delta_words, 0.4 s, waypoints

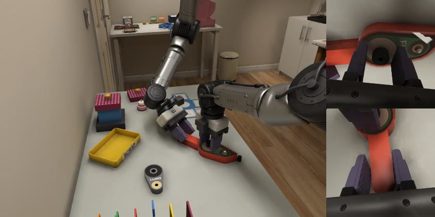R 64 484 678, 62 60 -50, -63 0 -77, 34. L 137 477 624, 0 100 0, 55 0 -83, 38. Base. Camera 519, -2 49 87, 100 3 0

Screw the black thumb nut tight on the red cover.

R down 5 near 1 tipaway 0 open 12 L right 0 ccw 52 B500500500
